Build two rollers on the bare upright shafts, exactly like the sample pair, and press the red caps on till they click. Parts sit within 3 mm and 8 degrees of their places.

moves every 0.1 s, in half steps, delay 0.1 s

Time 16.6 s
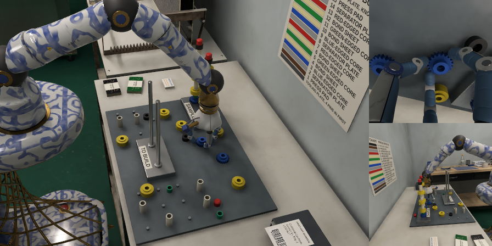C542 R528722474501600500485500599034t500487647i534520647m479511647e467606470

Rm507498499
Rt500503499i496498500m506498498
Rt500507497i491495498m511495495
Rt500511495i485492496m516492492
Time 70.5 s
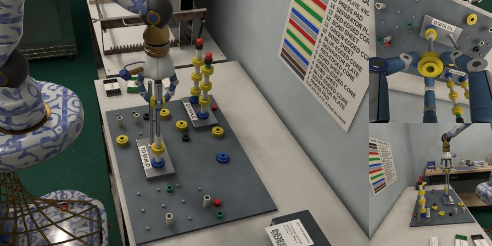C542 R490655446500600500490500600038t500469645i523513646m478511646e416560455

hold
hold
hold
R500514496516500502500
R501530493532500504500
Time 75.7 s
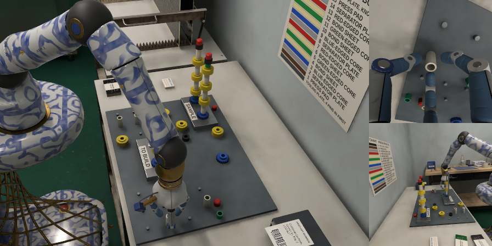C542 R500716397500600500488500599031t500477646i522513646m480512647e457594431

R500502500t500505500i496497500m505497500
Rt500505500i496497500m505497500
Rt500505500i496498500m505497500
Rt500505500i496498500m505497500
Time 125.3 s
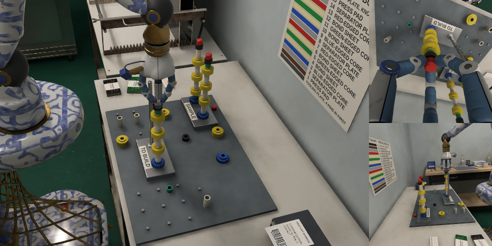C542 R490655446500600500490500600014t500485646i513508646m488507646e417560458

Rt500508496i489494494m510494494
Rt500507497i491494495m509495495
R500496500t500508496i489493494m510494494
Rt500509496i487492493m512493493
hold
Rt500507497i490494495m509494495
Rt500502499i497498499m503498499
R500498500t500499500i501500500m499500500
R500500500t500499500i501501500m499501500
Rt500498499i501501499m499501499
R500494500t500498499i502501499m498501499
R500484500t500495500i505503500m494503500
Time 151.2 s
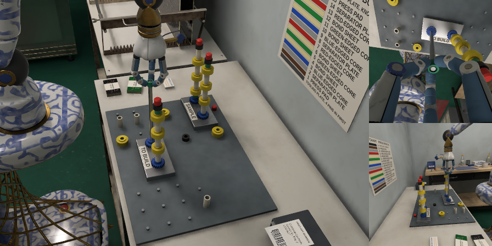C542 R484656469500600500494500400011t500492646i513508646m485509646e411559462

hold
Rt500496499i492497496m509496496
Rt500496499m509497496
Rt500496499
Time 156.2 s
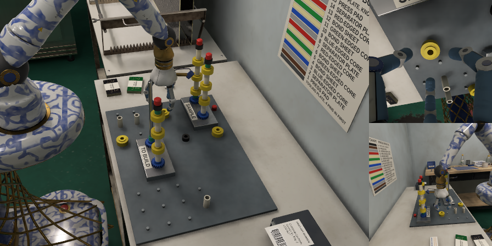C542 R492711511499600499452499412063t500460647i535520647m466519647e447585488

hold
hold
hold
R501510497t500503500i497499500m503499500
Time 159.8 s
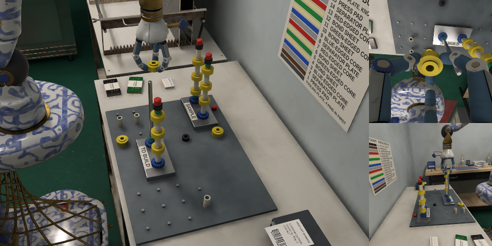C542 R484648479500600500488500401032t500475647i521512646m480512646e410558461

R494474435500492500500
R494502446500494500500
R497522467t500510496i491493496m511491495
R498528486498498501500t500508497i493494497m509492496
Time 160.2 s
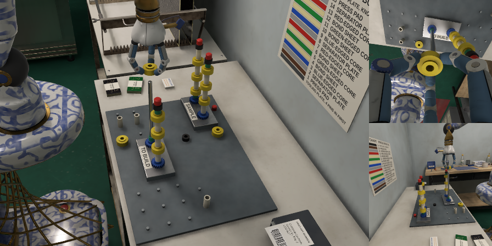C542 R483647468500600501493501400032t500475647i521512646m480512646e407558459

R498520496
Rt500509497
Rm509493496
hold
R500500500
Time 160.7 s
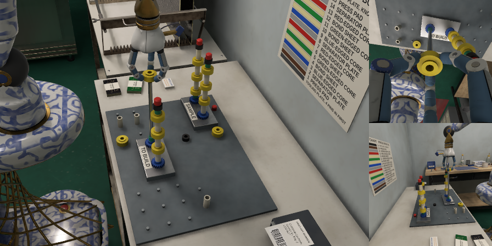C542 R483649467500600500494500400033t500474647i522512646m479511647e408558459

R500504500
R500508500
R500510500
R500510500
R500510500
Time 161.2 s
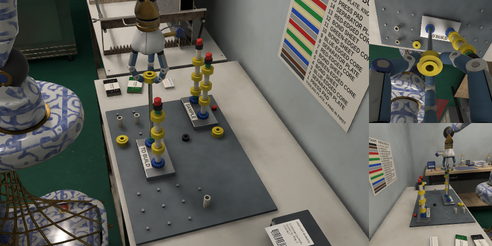C542 R483651467500600500494500400033t500474647i522512646m479511647e408558459

R500510500
R500510500
R500510500
R500510500
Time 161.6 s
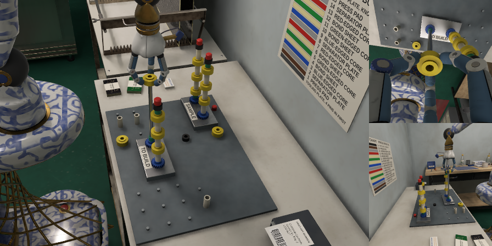C542 R483653467500600500494500400033t500474647i522512646m479511647e409558460

R500508500
R500504500
hold
hold
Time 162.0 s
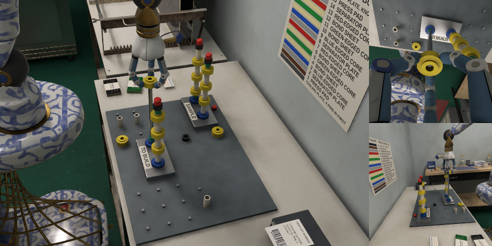C542 R483655467500600500494500400033t500474647i522512646m479511647e410558460

Rt500495499i493494497m506494497
Rt500496498
Rt500496498i493495497
Rt500495499m507496497
Rt500492500
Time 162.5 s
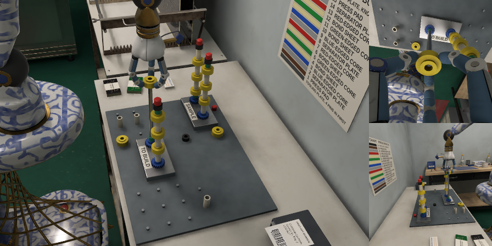C542 R483655467500600500493500400036t500469645i521510646m479509646e410558460

Rt500492501m508497497
hold
hold
hold
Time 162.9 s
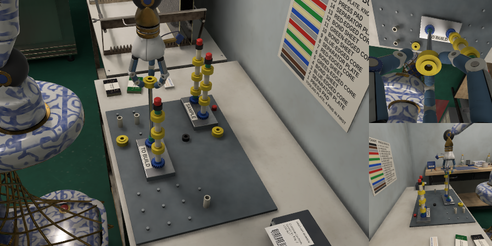C542 R483655467500600500494500400041t500461646i521510646m480510646e410558460

R500514504485500500500
R499530509468500503500
R500546511460500504500
R501558508460500502500
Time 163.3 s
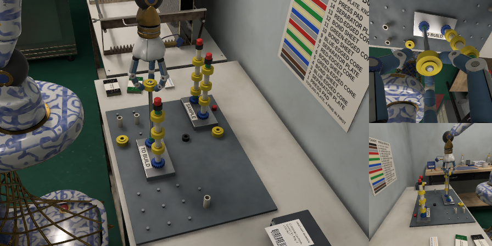C542 R483661467498598481494481402041t500461646i522510646m480510646e415560463

R501564508460500502500
R501566508461500501500
R501566508463500500500
R499568509468498501500
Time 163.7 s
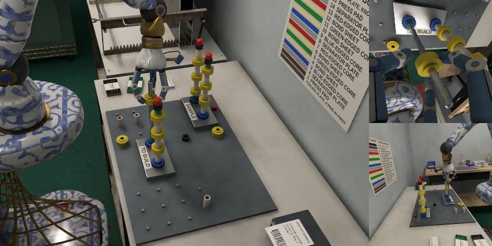C542 R483674467497589454494454411040t500461646i522510646m481510646e428566473

R501574506480498500500
R500582504
R500590504498500501500
R500592504500500500500e552548526
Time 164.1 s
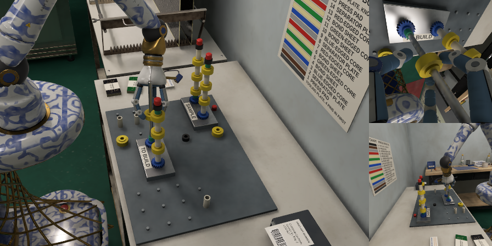C542 R483692467496584446495446416041t500461646i522511646m481510646e439576482

R502580504
R499562503
R500540504
R502522504
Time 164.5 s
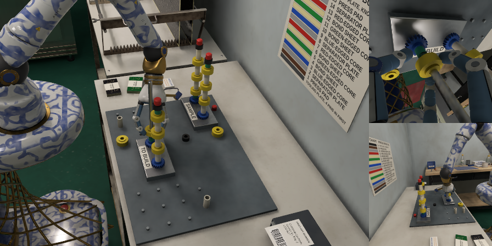C542 R483705467496584446494446416041t500461646i522511646m481510646e446583486

hold
R500502504
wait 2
R500502504i496498499m503498499
Ri499500500m500499500
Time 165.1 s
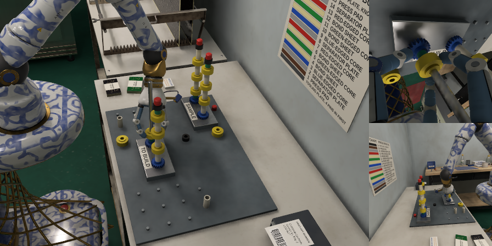C542 R483707467496584446494446416041t500461646i522511646m481510646e446584486

R502502504t500499500i501500500m499500500
Rt500498500i501500500m499501500
R500498504t500497500i502500499m498501499
R499492507t500496500i503501499
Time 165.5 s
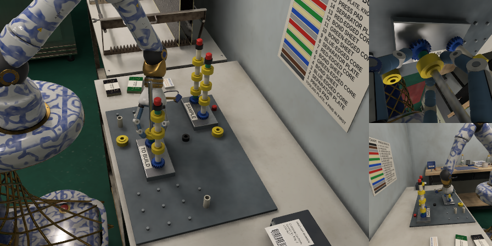C542 R483707468497584446495446416046t500459646i524513647m478512647e446584487

R501482513i508505500m492504500
R502472519502498499500i511507500m487507500
R494458533511496500500t500501501i508506500m489507500
R487448547520492500500t500502501i503503500m495504500
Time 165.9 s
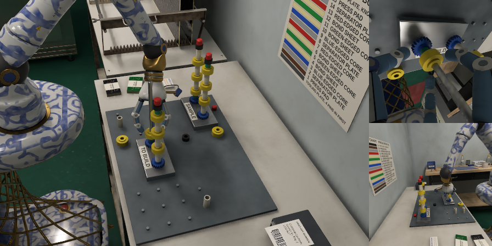C542 R483701473498586449496449414063t500457646i534519646m467518646e443580485

R480452554526488500500t500504500m499501500
R475462558530488500500t500504500
R468476557531488502500
R464490554531486502500
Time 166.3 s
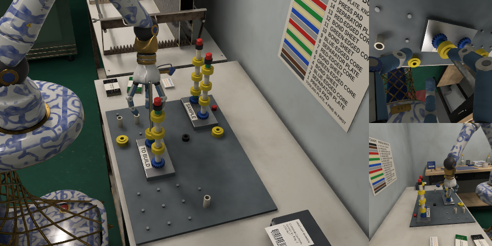C542 R478693486502595468504468405062t500461646i534520646m466519646e433570478

R464510552532486504500
R465526550530488505500
R470546543530488505500
R477562534528488505500
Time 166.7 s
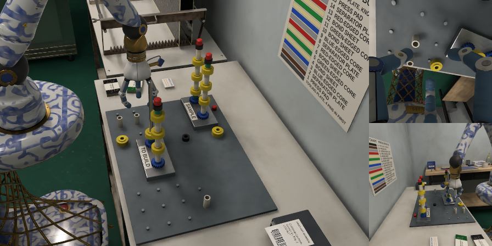C542 R470698497502600490515490402061t500461646i534520646m466519646e432569475

R486560519519492505500
R494548507510496502500e539526494
R498528501e524516494
Re507506497
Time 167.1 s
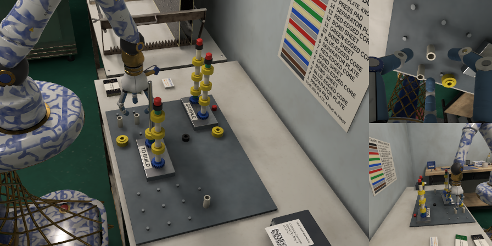C542 R468708500500600499519499402061t500461646i534520646m466519646e440574474

hold
hold
R499506498502500499500t500502500i498499500m502499500
R499514498t500505500i496498500m504498500
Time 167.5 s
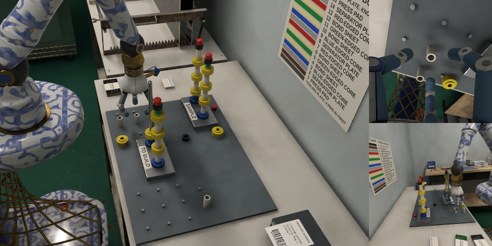C542 R468709500500600500519500402061t500462646i533519646m467519646e440574474

R499520498i496498500m504498500
R499524498t500505500i496498500m504498500
R500524500t500505500i496498500m504498500
R500522500t500505500i496498500m504498500
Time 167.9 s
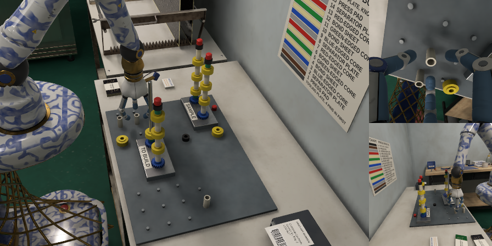C542 R468714500500600500519500402049t500468646i528517646m471517646e443577476

R500518500t500505500i496498500m504498500
R500512500t500505500i497498500m504498500
R500506500t500505500i497497500m504498500
Rt500505500i497497500m504498500
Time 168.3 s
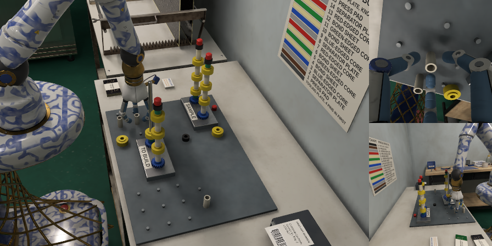C542 R468717500500600500519500402038t500475646i524514646m476514646e445579478

Rt500504500i496498500m504498500
Rt500505500i496498500m504498500
Rt500504500i496498500m504497500
Rt500504500i496498500m504497500
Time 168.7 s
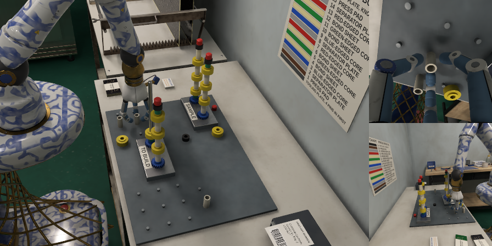C542 R468717500500600500519500402027t500481646i520512646m481512646e445579478

Rt500504500i496498500m504497500
Rt500504500i496498500m504498500
Rt500504500i496498500m504498500
Rt500505500i496498500m504498500
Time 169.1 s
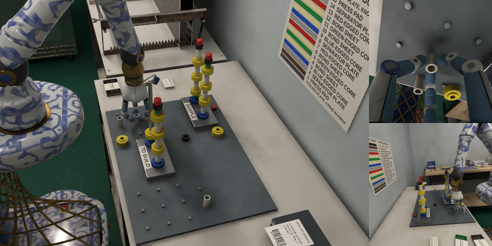C542 R468717500500600500519500402017t500485646i516509646m485509646e445579478

Rt500505500i496498500m504498500
Rt500501499i498499499m502499499
Rt500505497i493495496m507495496
Rt500509495i488493493m512493493
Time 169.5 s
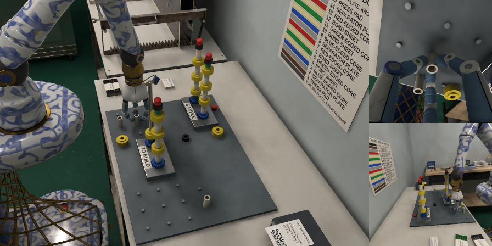C542 R468717500500600500519500402014t500487646i514508647m487508647e445579478

Rt500510494i487492492m513492492
Rt500510495i487493493
R500494500
R502472499m512493493
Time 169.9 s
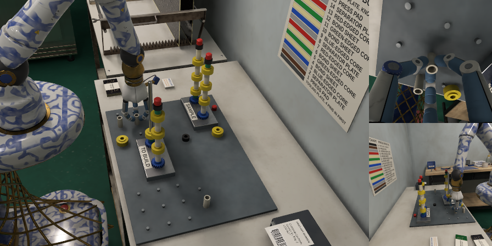C542 R468716500500600500519500402012t500488646i514508646m487507646e444579478

R501444497500502500500
R503420492500504500500
R505404487501506502500
R508398483501508502500
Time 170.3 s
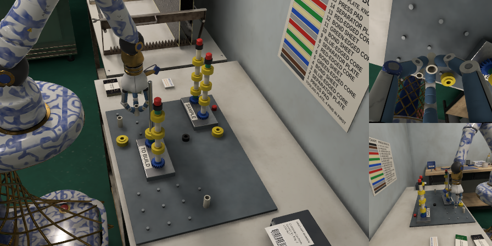C542 R469700498501600500516500401012t500488646i514508646m487507646e434569470

R509396481500508500500
R511396480498508501500
R510398478499510503500
R513400475501510502500
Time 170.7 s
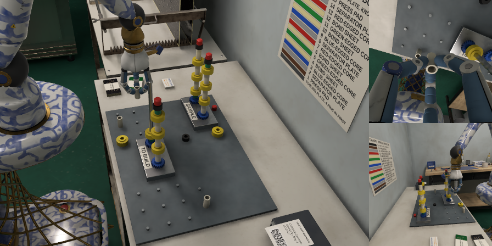C542 R471678494501600500509500400012t500488646i514508646m487507646e418561463

R514400472501510502500
R515400470498512501500
R517402464498512501500
R522406456500510500500
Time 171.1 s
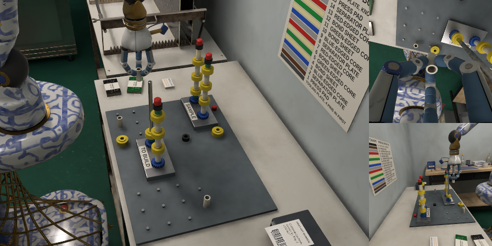C542 R474656487501600500501500400012t500488646i514508646m487507646e406558461

R526414448501508502500
R530430442499508503500
R532448437498508501500
R530478442
